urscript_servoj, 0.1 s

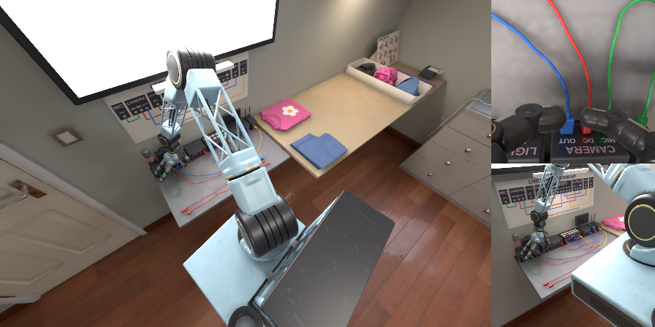R joints 19 58 20 101 -26 22 -67, 734 -13 59, 6 11 -99, 13 99 12, 13, tips 0 -19 158, 30 122 159, 0 17 160, -30 125 157. Torso joints 633. Base. Camera -8 151 994, 41 -42 -81, -72 -69 0
servoj([0.3267, 1.0067, 0.3430, 1.7639, -0.4579, 0.3902, -1.1622])
rq_move(233)
set_thumb([0.000, -0.019, 0.158])
set_index([0.030, 0.122, 0.159])
set_middle([0.000, 0.017, 0.160])
set_ring([-0.030, 0.125, 0.157])
set_torso([0.633])
set_base([0.000, 0.000, 0.0000])

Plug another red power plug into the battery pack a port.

servoj([0.3409, 1.0006, 0.3454, 1.7742, -0.4599, 0.3893, -1.1707])
set_thumb([0.000, -0.020, 0.159])
set_index([0.030, 0.125, 0.156])
set_ring([-0.030, 0.125, 0.156])
